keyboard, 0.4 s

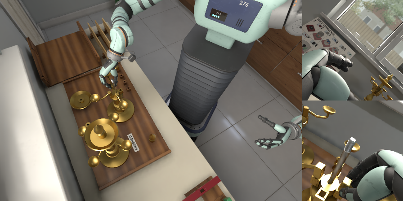R -150 624 422, 16 95 -28, -89 1 -46, 6, tips 13 29 104, 17 49 105, 3 45 106. L 395 580 216, -92 -9 37, 37 9 93, 81, tips 13 10 103, 18 -89 104, 3 -89 105. Camera 829, 2 87 49, 100 -2 0

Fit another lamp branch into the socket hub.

R> a5 f1 s5 q13 x6
